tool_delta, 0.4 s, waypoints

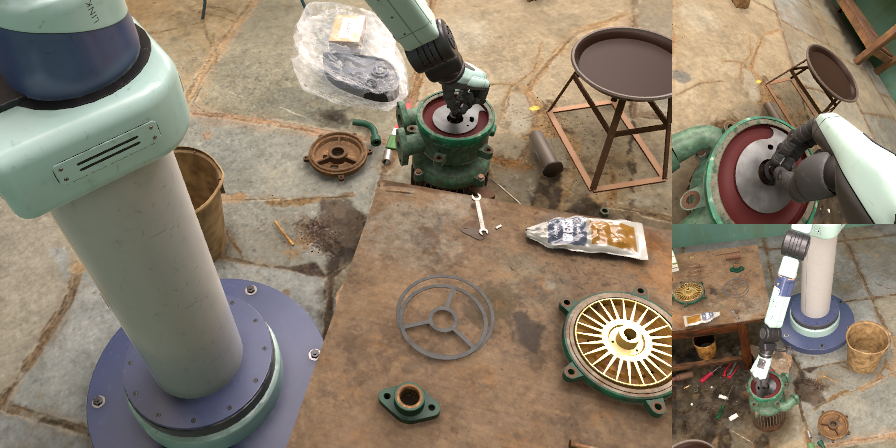R 193 866 1012, -4 100 0, 79 3 61, 0, tips 14 43 122, 24 58 126, 7 58 127, -10 40 66, -21 39 59. Camera 1187, -5 77 64, 100 6 0

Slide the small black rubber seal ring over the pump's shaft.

R501500485493509527507t501493502i500500500m500500499r500500499l500501500
